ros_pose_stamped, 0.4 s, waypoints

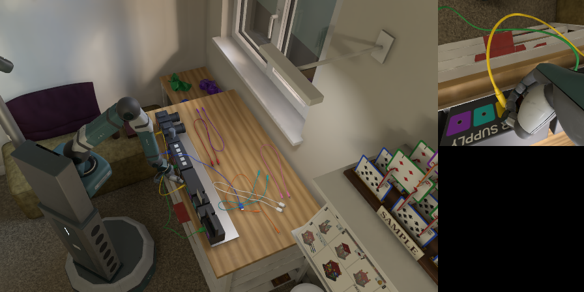R 318 -392 835, 13 -88 -45, 37 46 -80, 0, tips 18 41 105, 20 50 106, 7 45 63. Base. Camera -577 -974 2351, 61 27 -75, 44 -90 4
pose: {position: {x: 0.3178, y: -0.3922, z: 0.8355}, orientation: {x: 0.129, y: 0.841, z: -0.502, w: 0.154}}
gripper: {position: 0.0000}
thumb: {thumb_x: 0.0177, thumb_y: 0.0406, thumb_z: 0.1047}
index: {index_x: 0.0196, index_y: 0.0504, index_z: 0.1059}
middle: {middle_x: 0.0066, middle_y: 0.0448, middle_z: 0.0630}
base: {forward: 0.0000, left: 0.0000, turn_left: 0.000}

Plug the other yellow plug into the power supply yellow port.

pose: {position: {x: 0.3101, y: -0.3834, z: 0.8322}, orientation: {x: 0.132, y: 0.856, z: -0.481, w: 0.132}}
gripper: {position: 0.0109}
thumb: {thumb_x: 0.0177, thumb_y: 0.0286, thumb_z: 0.1065}
index: {index_x: 0.0176, index_y: 0.0646, index_z: 0.1076}
middle: {middle_x: 0.0066, middle_y: 0.0437, middle_z: 0.0736}
base: {forward: -0.0001, left: 0.0000, turn_left: 0.000}
